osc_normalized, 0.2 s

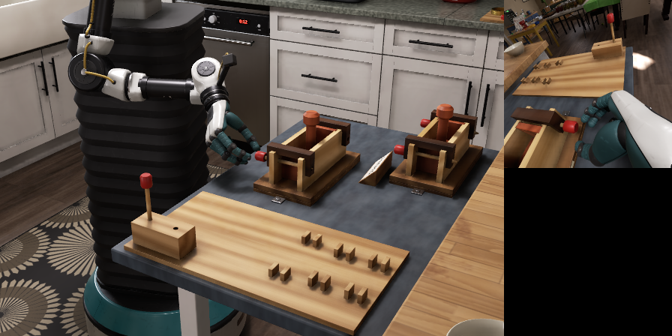R 413 -452 69, 78 -16 -60, -32 -93 -18, 29, tips 15 24 125, 24 69 125, 6 69 126, -10 40 64, -22 40 56. Base. Camera 694 -1682 638, -20 88 -43, 98 21 -1

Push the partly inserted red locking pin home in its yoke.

[0.040, 0.051, -0.008, 0.000, 0.000, 0.000, 0.39, 0.000, 0.000, 0.000, 0.000, 0.000, 0.000, 0.000, 0.000, 0.000, 0.000, 0.000, 0.000, 0.005, -0.001, 0.006, 0.000, 0.000, 0.000]
